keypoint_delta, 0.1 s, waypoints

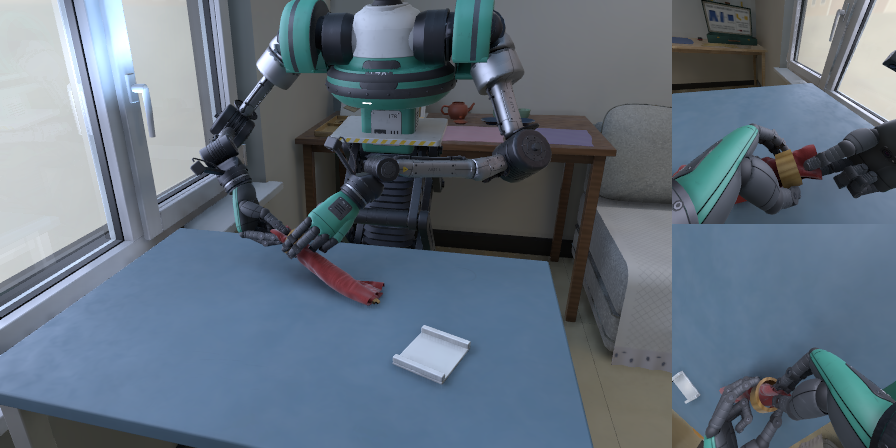R -122 405 915, 87 27 -41, -33 94 -9, 0, tips 16 36 126, 24 50 126, 7 50 127, -9 41 57, -21 40 52. L -89 414 891, -62 74 26, 38 -1 93, 46, tips 15 -16 124, 23 -77 125, 7 -77 125, -10 -42 56, -22 -42 51. Base. Camera 478, -1 39 92, 100 3 0

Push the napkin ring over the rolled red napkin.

R500501509494499485494499485t501515495i498493497m499491495r500500499l500501500 L496499494508504495511504524t501486498i499508499m500507499r500500500l500500500 B500500500
